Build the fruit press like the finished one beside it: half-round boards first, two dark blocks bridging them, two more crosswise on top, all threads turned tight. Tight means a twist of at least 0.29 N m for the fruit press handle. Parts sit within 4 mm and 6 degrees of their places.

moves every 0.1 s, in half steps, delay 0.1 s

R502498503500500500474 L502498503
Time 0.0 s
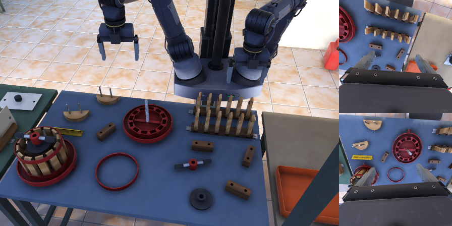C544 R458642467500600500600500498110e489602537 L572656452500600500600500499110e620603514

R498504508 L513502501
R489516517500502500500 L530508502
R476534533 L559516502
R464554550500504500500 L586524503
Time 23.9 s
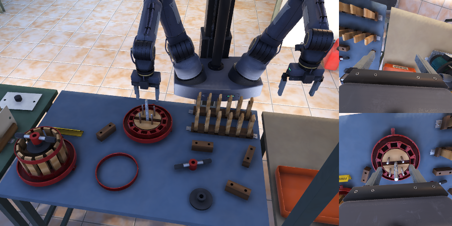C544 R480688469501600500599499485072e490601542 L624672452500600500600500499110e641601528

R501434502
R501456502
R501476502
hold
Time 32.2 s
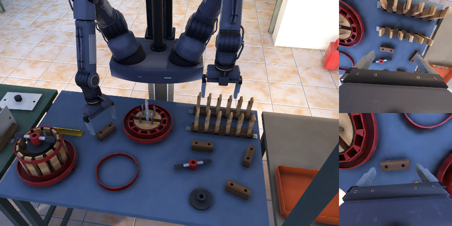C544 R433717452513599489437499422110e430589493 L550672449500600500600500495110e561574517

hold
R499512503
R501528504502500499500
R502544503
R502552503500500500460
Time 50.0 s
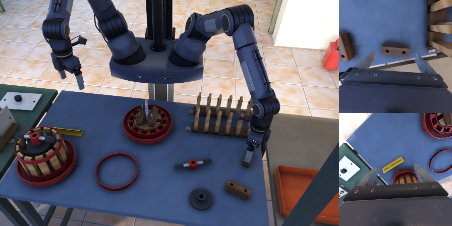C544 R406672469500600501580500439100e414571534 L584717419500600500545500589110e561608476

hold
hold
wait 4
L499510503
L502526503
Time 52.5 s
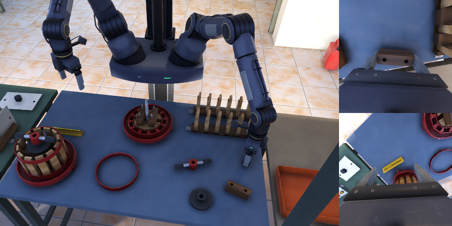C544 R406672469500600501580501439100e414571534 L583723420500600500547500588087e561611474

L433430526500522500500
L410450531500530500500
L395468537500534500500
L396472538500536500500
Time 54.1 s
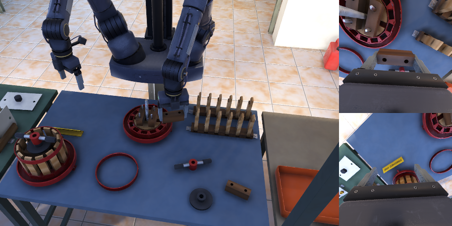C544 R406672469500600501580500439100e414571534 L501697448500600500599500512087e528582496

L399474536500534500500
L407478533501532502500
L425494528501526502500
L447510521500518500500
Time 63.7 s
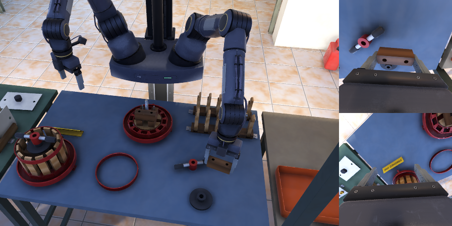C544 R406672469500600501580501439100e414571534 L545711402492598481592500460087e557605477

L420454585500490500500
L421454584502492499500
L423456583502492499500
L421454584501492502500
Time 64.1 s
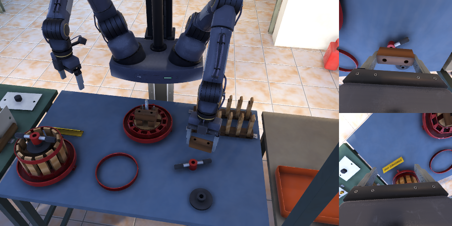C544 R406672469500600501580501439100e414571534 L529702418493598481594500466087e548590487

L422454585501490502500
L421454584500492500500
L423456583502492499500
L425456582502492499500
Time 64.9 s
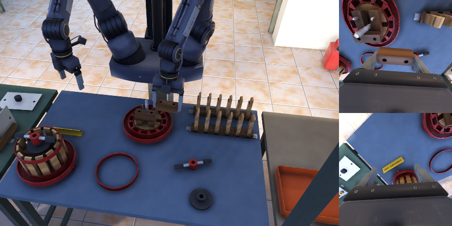C544 R406672469500600501580500439100e414571534 L497684451496598481598500479087e533573512

L427464578500492500500
L436482569501492502500
L452518551
L472552533502496499500
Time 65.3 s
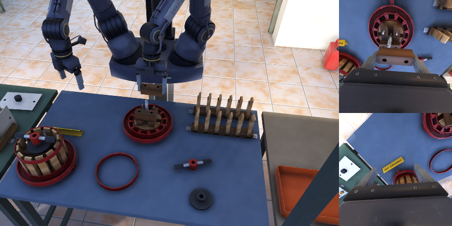C544 R406672469500600501580500439100e414571534 L482678466496598480599500484087e527571519

L489576517
L497580507
L502566503
L503540501
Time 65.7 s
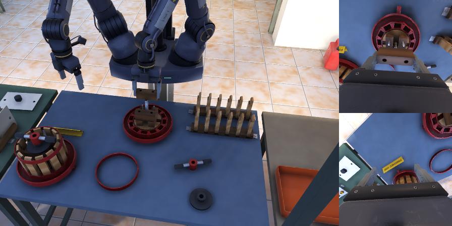C544 R406672469500600501580500439100e414571534 L480694469498598481599499485087e516575514

L503518501
hold
hold
hold
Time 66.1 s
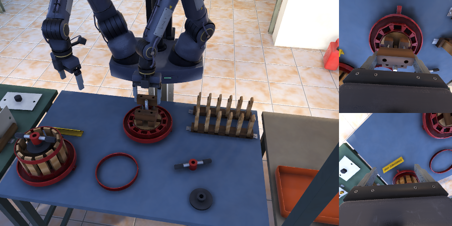C544 R406672469500600501580500439100e414571534 L480697469497598481599500485087e515576512

hold
hold
L504498502
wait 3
L500506500
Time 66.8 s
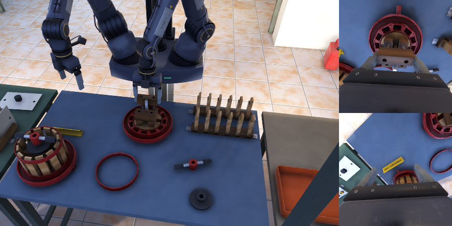C544 R406672469500600501580500439100e414571534 L480697469497598481599500485087e515576512

L502512499
L502516499
L503516501
L501522502
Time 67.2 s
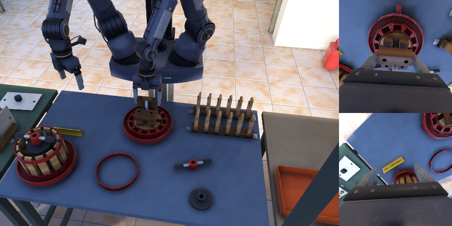C544 R406672469500600501580500439100e414571534 L480700468498598481599500485087e513578511

L501528502
L501526502
L504520502
L504510502
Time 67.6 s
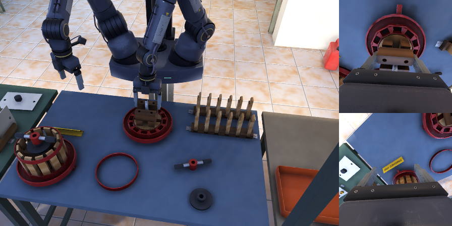C544 R406672469500600501580500439100e414571534 L480706468498598481599500485087e509580509

L501504502
hold
hold
L501500502498500501513
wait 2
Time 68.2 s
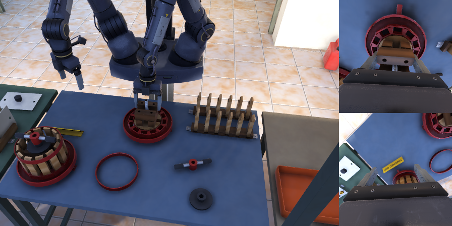C544 R406672469500600501580500439100e414571534 L480706468497598480599500485087e508581509

hold
hold
hold
L503496501
L503482501
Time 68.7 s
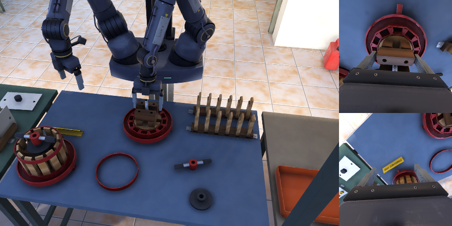C544 R406672469500600501580500439100e414571534 L480706468497598480599500485100e508581509

L501464502
L502432503
L504408502
L514400500503500501500
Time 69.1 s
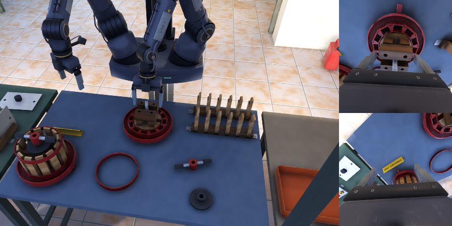C544 R406672469500600501580500439100e414571534 L480697468497598480599500485100e517575514

L529414497504500499460
L555450489506500498460
L581484484508500497460
L600512481511500498460
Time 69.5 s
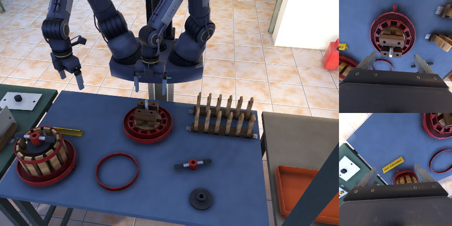C544 R406672469500600501580500439100e414571534 L488683467497599483599500485090e531571517

L608526481512500499460
L610532482513500498462
L609532480511500498500
L608530481511500498500
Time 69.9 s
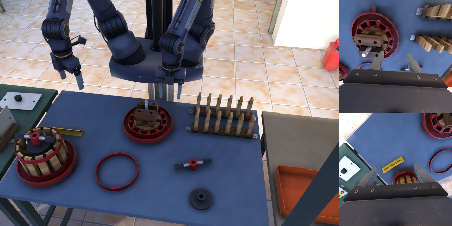C544 R406672469500600501580500439100e414571534 L509688463498600492599501485057e542573512

L602530483511500498500
L590526483509500496500
L569520488506500498500
L542516494503500498500
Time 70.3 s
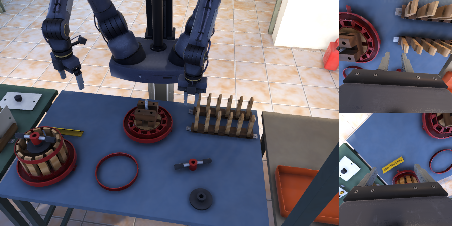C544 R406672469500600501580500439100e414571534 L529694459499600499599500485030e548576507

L521514498
L506510501
L501502502500500500500
hold
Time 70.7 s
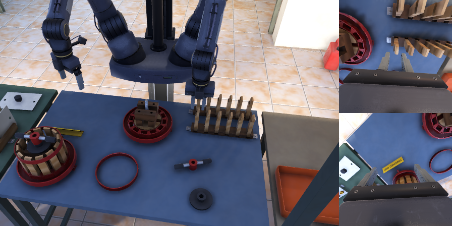C544 R406672469500600501580500439100e414571534 L533696458500600500599500485030e549577505

hold
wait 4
L498500501
hold
hold
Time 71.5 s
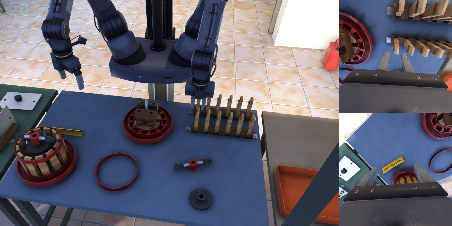C544 R406672469500600501580500439100e414571534 L532696458500600500599500485030e549577505

hold
L502516503
L502536503
L504556502
L501566502
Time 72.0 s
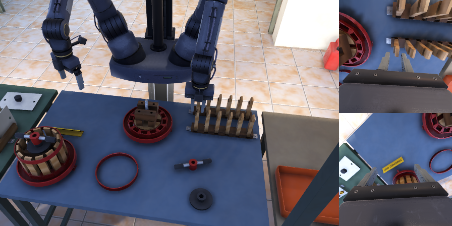C544 R406672469500600501580500439100e414571534 L533703458500600500599500485030e547580500

L501556502
L499536503500500500470
L501516502
L501506502
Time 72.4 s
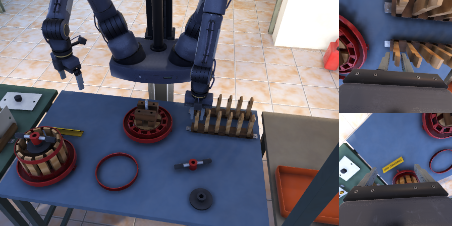C544 R406672469500600501580500439100e414571534 L533712458500600500599500485030e545584494

L501500502
hold
L499500503
hold
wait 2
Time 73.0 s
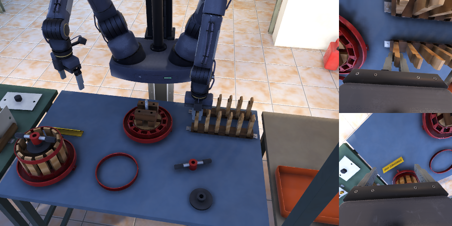C544 R406672469500600501580500439100e414571534 L533712458500600500599500485015e545584494

L501484502
L499464503500502500500
L492436506498512501500
L481418511500526500500
L466428518500546500500
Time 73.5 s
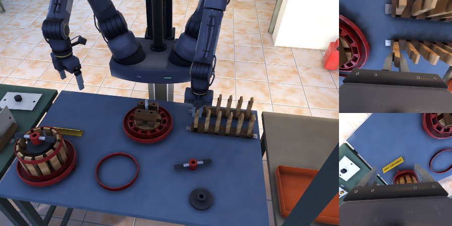C544 R406672469500600501580500439100e414571534 L531703459500600500598500479015e548578502

L455448523500564500500
L448470527500574500500
L444478528500580500500
L444484528500580500500
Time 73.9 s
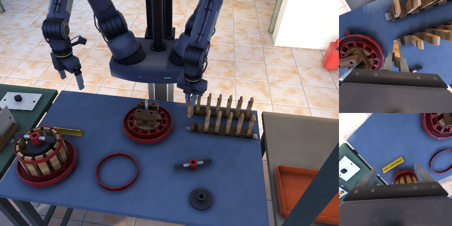C544 R406672469500600501580500439100e414571534 L521693464500600500574500433015e549576508

L444486528500578500500
L444484528500578500500
L445484529500578500500
L444484528500578500500
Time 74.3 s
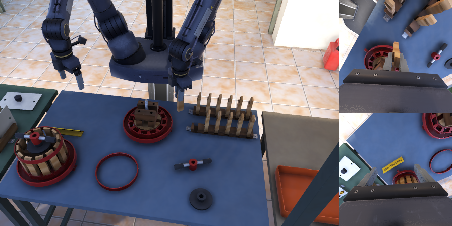C544 R406672469500600501580500439100e414571534 L511690468500600500534500406015e548575508

L444486528500578500500
L444486528500578500500
L447486528501578502500
L448494527501574502500
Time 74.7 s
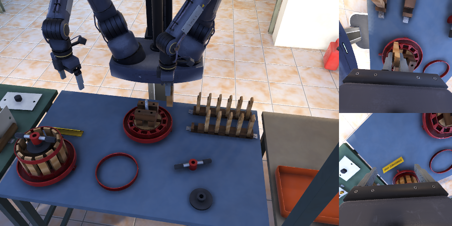C544 R406672469500600501580500439100e414571534 L499687474500600500479500402015e546576507

L453508524500566500500
L464534519500550500500
L479552512500532500500
L491552508
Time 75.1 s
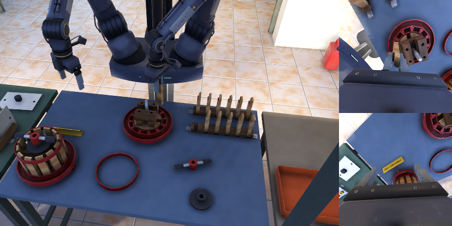C544 R406672469500600501580500439100e414571534 L490691478500600500440500420015e541579500

L498536504498504501500
L501516502
L503504501
hold
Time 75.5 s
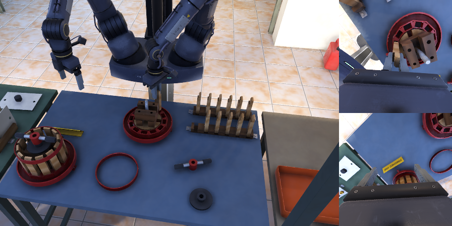C544 R406672469500600501580500439100e414571534 L489698478500600500437500422015e538581497

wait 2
L501504504503500501500
L501512504
L501516504
L501518502
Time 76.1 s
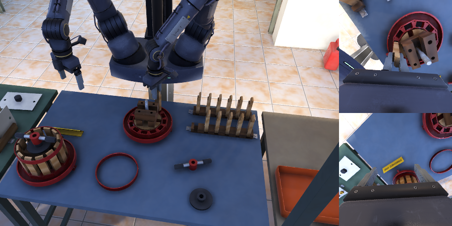C544 R406672469500600501580500439100e414571534 L489700479500600501437501422015e538582496

L501518502
L501522502
L501522502
L501518502
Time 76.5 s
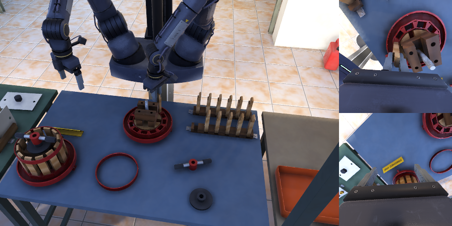C544 R406672469500600501580500439100e414571534 L489704479500600501437501422015e535584493

L501510502
hold
hold
L501500502500500500511
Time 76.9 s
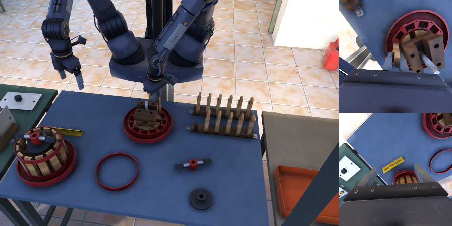C544 R406672469500600501580500439100e414571534 L489706478500600501438501422015e534585493

hold
hold
hold
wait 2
L501496502
